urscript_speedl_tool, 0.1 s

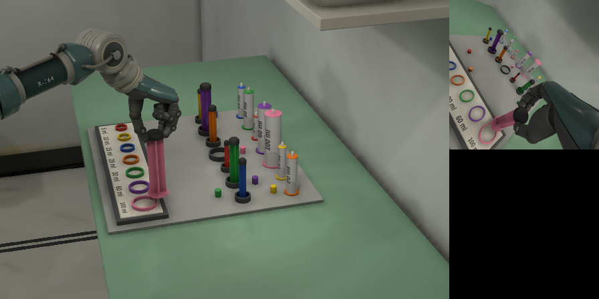R -147 630 1290, 1 100 0, 77 0 63, 27, tips 15 25 124, 24 67 125, 6 67 125, -10 43 56, -22 41 51. Camera 805, -1 46 89, 100 2 0

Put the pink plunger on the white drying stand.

speedl(in_tool([0.015, -0.043, -0.001, 0.00, 0.00, 0.00]), a=5)
rq_move(221)
set_thumb([0.000, 0.000, 0.000])
set_index([0.000, 0.000, 0.000])
set_middle([0.000, 0.000, 0.000])
set_ring([0.000, 0.000, 0.000])
set_little([0.000, 0.000, 0.000])
